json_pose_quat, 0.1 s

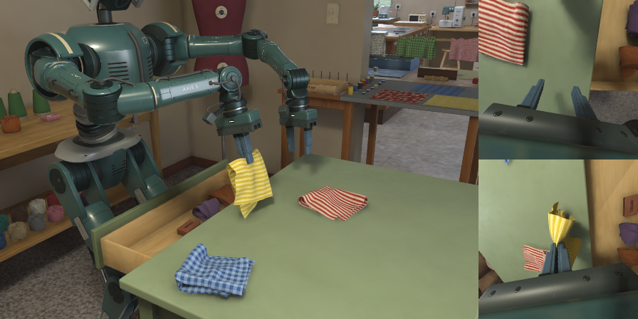R 556 -49 946, 27 2 -96, -96 1 -27, 3. L 583 205 901, 10 -3 -99, -96 25 -11, 54. Base. Camera 1148 -985 1362, -51 78 -35, 84 54 -2
{"right": {"position": [0.556, -0.049, 0.946], "rotation": [0.102, -0.697, 0.704, -0.089], "gripper": 0.003}, "left": {"position": [0.583, 0.205, 0.901], "rotation": [0.031, -0.612, 0.789, -0.046], "gripper": 0.054}, "base": [0.000, 0.000, 0.000]}

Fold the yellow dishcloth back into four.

{"right": {"position": [0.546, -0.026, 0.947], "rotation": [0.111, -0.696, 0.702, -0.098], "gripper": 0.000}, "left": {"position": [0.584, 0.208, 0.902], "rotation": [0.031, -0.613, 0.788, -0.046]}}
